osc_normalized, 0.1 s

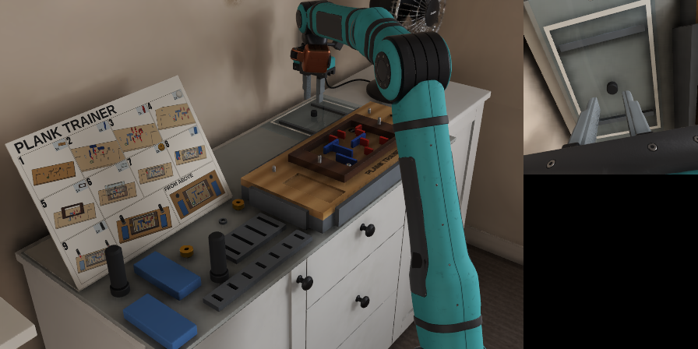R 873 -143 84, 0 0 -100, -91 -41 0, 32. Camera -563 661 792, 79 -35 -50, -42 -91 -3

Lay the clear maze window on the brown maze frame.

[0.000, -0.003, -0.065, 0.000, 0.000, 0.000, 0.42]
